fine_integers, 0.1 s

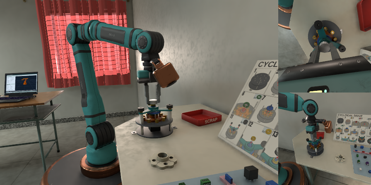R 409 -230 130, 0 0 -100, 95 32 0, 32. Camera 491 -923 282, -19 97 -17, 98 18 -6
40872,-23022,13019,18249,25546,-6,3233

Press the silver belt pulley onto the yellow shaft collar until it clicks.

40859,-23055,13017,18246,25539,-9,4733
